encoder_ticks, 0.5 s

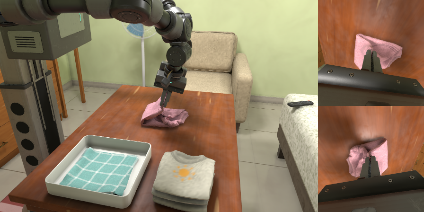R joints 96 10 -120 84 -59 25 74, 504 -93 103, -27 12 -96, -96 -4 26, 4. L joints 90 2 -111 74 -68 23 74, 501 26 101, -28 -11 -95, 96 0 -28, 3. Torso joints 731. Camera 603 -952 510, -12 89 -44, 99 13 0
3135,2166,682,3002,1377,2334,2888,4,3075,2074,787,2894,1270,2311,2891,3,731

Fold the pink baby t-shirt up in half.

3071,2062,586,2720,1377,2498,2731,0,3020,1944,640,2553,1271,2509,2716,0,731
